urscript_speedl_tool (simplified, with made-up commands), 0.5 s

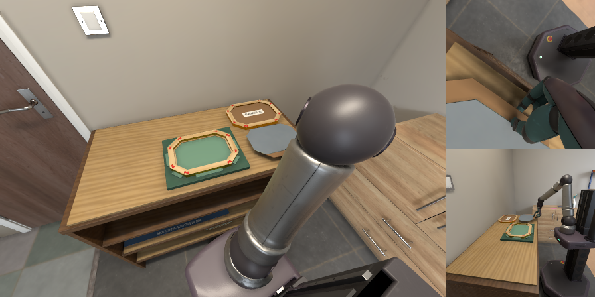R 286 553 491, -23 69 69, 21 73 -66, 0, tips 16 36 123, 16 57 125, 6 45 63, -10 42 56, -22 42 51. Base. Camera 602, 0 73 68, 100 0 0

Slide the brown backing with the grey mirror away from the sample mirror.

speedl(in_tool([0.001, 0.004, -0.005, 0.00, 0.00, 0.00]), a=5)
rq_move(239)
set_thumb([0.000, -0.004, 0.000])
set_index([-0.001, 0.008, 0.001])
set_middle([0.000, 0.000, 0.000])
set_ring([0.000, 0.000, 0.000])
set_little([0.000, 0.000, 0.000])
set_base([0.000, 0.000, 0.000])
